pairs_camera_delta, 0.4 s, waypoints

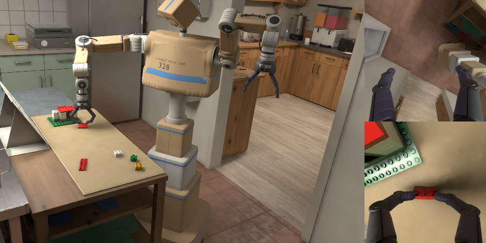R -550 12 1925, -9 92 39, 98 1 21, 35, tips 0 -27 129, 0 25 130. L 355 -133 1565, -9 92 39, -93 -22 30, 126, tips 0 75 146, 0 -74 147. Base. Camera 831, 9 -92 -38

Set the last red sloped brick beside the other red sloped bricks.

R: position x=+2 y=-49 z=-19 rotation rx=-0.8 ry=+3.8 rz=+1.4 grip=-15 thumb thumb_x=+0 thumb_y=+6 thumb_z=-2 index index_x=+0 index_y=-7 index_z=-2 | L: position x=+0 y=+0 z=+0 rotation rx=+0.0 ry=+0.0 rz=-0.1 | base forward=+0 left=+0 turn_left=+0.0
